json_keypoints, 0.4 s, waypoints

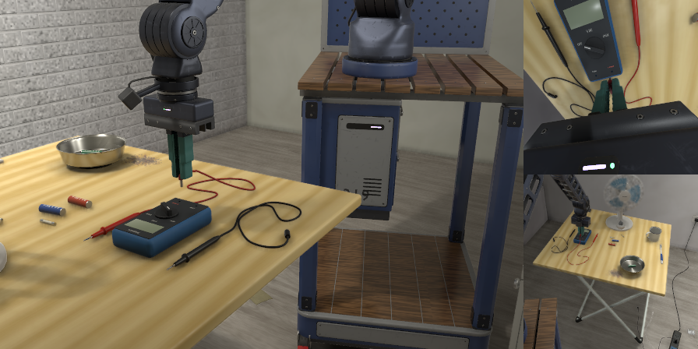R 861 -397 88, 0 0 -100, -40 -92 0, 7. Camera 1673 -101 387, -92 -18 -34, -19 98 -1
{"arm": {"points": [861.1, -397.9, 207.9, 866.8, -385.0, 88.0, 855.8, -409.9, 87.9]}}

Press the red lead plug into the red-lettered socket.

{"arm": {"points": [862.9, -402.5, 195.4, 866.7, -392.7, 75.4, 859.5, -411.3, 75.3]}}
